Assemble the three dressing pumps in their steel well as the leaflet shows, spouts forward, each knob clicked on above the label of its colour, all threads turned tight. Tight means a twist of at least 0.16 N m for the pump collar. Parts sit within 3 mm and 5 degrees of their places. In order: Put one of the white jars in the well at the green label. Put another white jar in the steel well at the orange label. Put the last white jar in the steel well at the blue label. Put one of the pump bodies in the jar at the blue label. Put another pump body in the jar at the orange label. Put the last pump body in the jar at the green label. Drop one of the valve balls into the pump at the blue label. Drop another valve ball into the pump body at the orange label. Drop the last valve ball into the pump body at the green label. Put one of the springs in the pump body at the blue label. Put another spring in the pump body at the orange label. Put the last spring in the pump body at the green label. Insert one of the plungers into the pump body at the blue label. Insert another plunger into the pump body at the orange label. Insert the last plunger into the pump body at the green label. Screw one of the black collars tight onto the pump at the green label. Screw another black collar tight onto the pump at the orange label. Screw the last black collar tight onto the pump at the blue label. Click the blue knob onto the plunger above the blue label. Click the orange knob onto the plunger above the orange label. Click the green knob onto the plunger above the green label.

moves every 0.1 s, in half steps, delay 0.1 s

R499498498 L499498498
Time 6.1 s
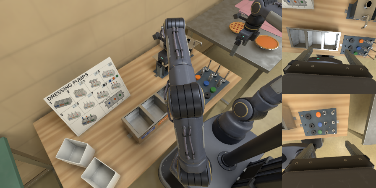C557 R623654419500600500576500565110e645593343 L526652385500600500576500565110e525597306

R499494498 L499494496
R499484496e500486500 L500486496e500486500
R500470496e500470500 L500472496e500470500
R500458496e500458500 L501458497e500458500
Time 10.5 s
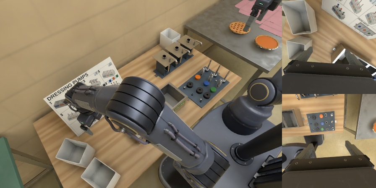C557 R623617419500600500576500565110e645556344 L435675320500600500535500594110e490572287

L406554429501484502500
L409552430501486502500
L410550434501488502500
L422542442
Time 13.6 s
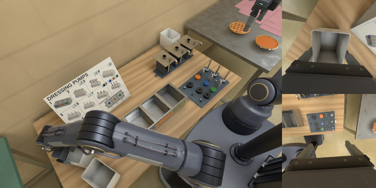C557 R623617419500600500576500565110e645556343 L405703298500600500523500597099e468599286

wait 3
L502478499
L504456500
L518432512501502502500
L537422524500504500500
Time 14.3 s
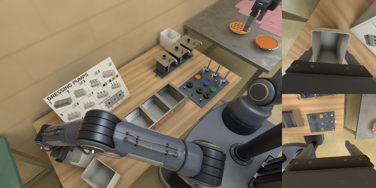C557 R623617419500600500576500565110e645556343 L406698299500600500523500597099e471593285

L560424539500506500500
L577432550500510500500
L586442557502514499500
L589450558502514499500
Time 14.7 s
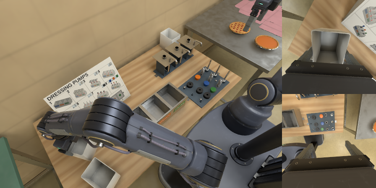C557 R623617419500600500576500565110e645556343 L419683307499600500529500596099e482579286

L593456558500514500500
L593460558499514498500
L595466558499516498500
L598472559500516500500
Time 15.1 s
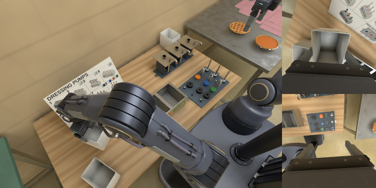C557 R623617419500600500576500565110e645556343 L437675320500600500538500592099e493569286

L600478558500516500500
L596484555501514497500
L598490554501514497500
L601492557500514500500
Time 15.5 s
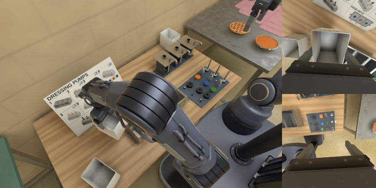C557 R623617419500600500576500565110e645556344 L458671332500600500548500588099e502564287

L601494555500516500500
L599496556500516500500
L600496558502516499500
L600494560502516499500
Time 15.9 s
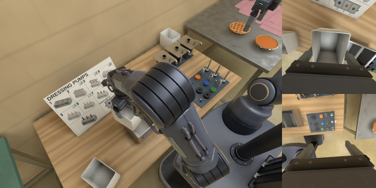C557 R623617419500600500576500565110e645556344 L479670344499600500558500581099e508561291

L598490559499514498500
L598488561499514498500
L597486561500516500500
L597484561502516499500
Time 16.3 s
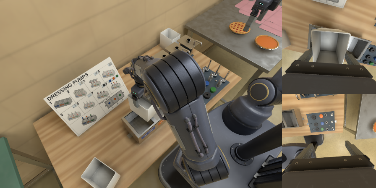C557 R623617419500600500576500565110e645556344 L500669357500600500566500575099e513561298

L595484564502514499500
L594488565500514500500
L594492565500512500500
L590498562502510499500
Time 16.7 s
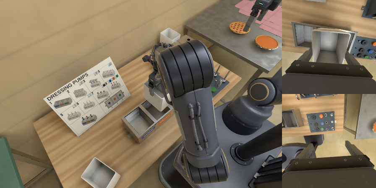C557 R623617419500600500576500565110e645556343 L519666370500600499574501567099e521563308

L573510551
L557522538
L531528518
L511526506
